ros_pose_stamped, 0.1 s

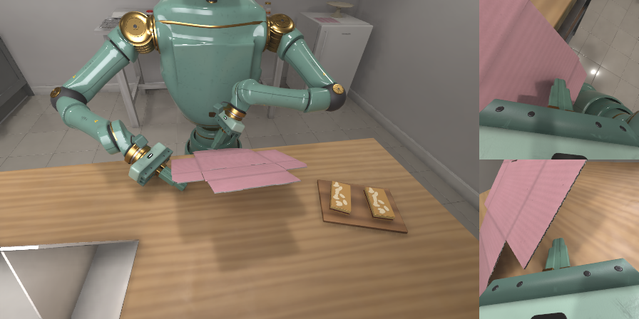R 569 -140 22, 50 73 -46, 83 -56 0, 0. L 363 -27 -19, 17 -52 -84, -95 -31 0, 0. Base. Camera 996 -90 491, -72 17 -67, 19 98 5
right_pose: {position: {x: 0.5685, y: -0.1403, z: 0.0220}, orientation: {x: -0.755, y: -0.401, z: -0.458, w: 0.243}}
right_gripper: {position: 0.0000}
left_pose: {position: {x: 0.3635, y: -0.0269, z: -0.0194}, orientation: {x: 0.777, y: -0.562, z: 0.229, w: 0.167}}
left_gripper: {position: 0.0000}
base: {forward: 0.0000, left: 0.0000, turn_left: 0.000}

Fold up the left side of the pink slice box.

right_pose: {position: {x: 0.5733, y: -0.1310, z: 0.0213}, orientation: {x: -0.756, y: -0.399, z: -0.459, w: 0.242}}
left_pose: {position: {x: 0.3580, y: -0.0272, z: -0.0066}, orientation: {x: 0.777, y: -0.562, z: 0.229, w: 0.166}}
left_gripper: {position: 0.0003}
base: {forward: 0.0000, left: -0.0002, turn_left: 0.000}
